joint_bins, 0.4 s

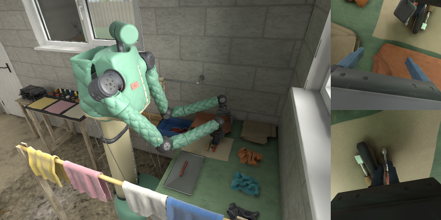R joints 31 -11 -56 65 19 -91 -35, 655 300 817, 0 0 -100, 100 0 0, 13. L joints 7 12 21 99 33 -99 -101, 683 470 913, 26 -33 -91, -97 -9 -25, 110. Torso joints 945. Base. Camera 836 -1029 1974, -37 77 -53, 92 40 -6

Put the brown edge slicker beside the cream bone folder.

129 129 129 135 129 121 129 31 128 128 128 128 128 128 128 255 128 128 128 128
